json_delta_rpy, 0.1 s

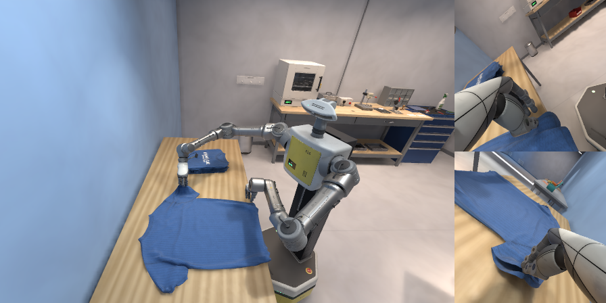R 687 -385 72, 0 0 -100, 37 93 0, 0, tips 18 46 135, 26 51 135, 7 57 137, -11 52 131. L 328 -123 49, 0 0 -100, 38 93 0, 9, tips 16 -38 134, 25 -62 135, 6 -64 135, -11 -64 131. Base. Camera 957 674 963, -41 -76 -50, -90 43 7

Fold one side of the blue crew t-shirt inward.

{"left": {"position": {"x": 1.5, "y": 2.0, "z": -3.5}, "grip": 0.24, "ring": {"ring_x": 0.0, "ring_y": -2.7, "ring_z": 0.5}}}
